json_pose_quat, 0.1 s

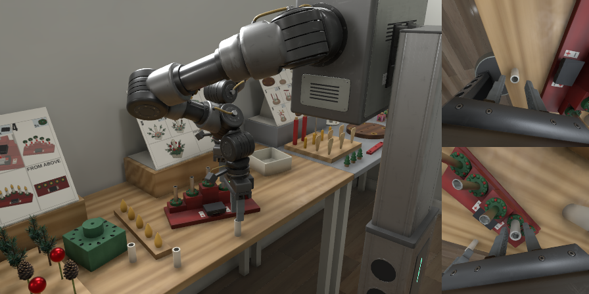R 426 92 890, 0 0 -100, 52 -86 0, 32. L 276 203 857, 0 0 -100, 85 -53 0, 42. Base. Camera -339 942 1432, 63 -69 -36, -74 -67 -2
{"right": {"position": [0.426, 0.092, 0.890], "rotation": [0.001, 0.963, 0.268, -0.001], "gripper": 0.032}, "left": {"position": [0.276, 0.203, 0.857], "rotation": [0.001, -0.873, -0.487, -0.001], "gripper": 0.042}, "base": [0.000, 0.000, 0.000]}

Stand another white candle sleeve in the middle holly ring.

{}
